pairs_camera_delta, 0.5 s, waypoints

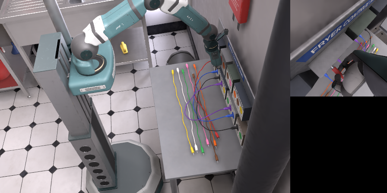R 369 -190 1556, 13 1 99, 26 96 -4, 1, tips 17 35 106, 18 58 107, 7 44 63. Camera 1359, -13 -63 -76

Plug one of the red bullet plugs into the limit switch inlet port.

position x=+4 y=-1 z=-1 rotation rx=+2.5 ry=+5.6 rz=-0.2 grip=-1 thumb thumb_x=+2 thumb_y=+8 thumb_z=-3 index index_x=+1 index_y=-7 index_z=-4 middle middle_x=+0 middle_y=+0 middle_z=+0
